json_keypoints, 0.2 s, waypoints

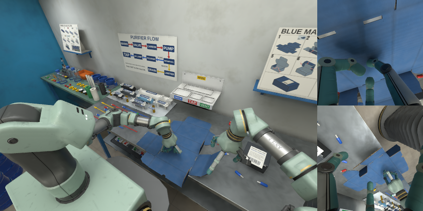R 468 -225 200, -1 17 -99, -36 92 16, 142, tips 0 -66 148, 97 56 127, -50 29 147. L 494 27 16, 12 -25 -96, 96 27 5, 10, tips 0 -2 145, 16 -10 108, -16 -10 108. Base. Camera 22 -254 784, 63 50 -59, 57 -82 -8
{"right": {"points": [468.8, -245.6, 317.9, 497.4, -299.3, 186.7, 439.0, -151.0, 212.7], "thumb": [0.0, -65.8, 147.9], "index": [97.5, 56.2, 127.2], "middle": [-50.1, 29.1, 147.3]}, "left": {"points": [480.0, 57.4, 131.6, 509.0, 31.6, 17.0, 479.7, 23.3, 15.5], "thumb": [0.0, -1.8, 144.6], "index": [16.5, -9.7, 108.0], "middle": [-16.0, -9.8, 108.0]}, "base": [0.0, 0.0, 0.000]}

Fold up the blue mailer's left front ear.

{"right": {"points": [470.6, -245.9, 317.0, 498.1, -297.3, 186.0, 441.5, -153.4, 211.4], "thumb": [0.0, -60.8, 146.9], "index": [97.7, 56.5, 126.9], "middle": [-47.8, 27.6, 146.9]}, "left": {"points": [478.7, 56.4, 111.7, 514.0, 33.7, -3.1, 469.6, 21.2, -4.9], "thumb": [0.0, 25.5, 156.1], "index": [16.1, -9.1, 107.8], "middle": [-16.1, -9.9, 107.9]}, "base": [0.2, 0.1, 0.000]}
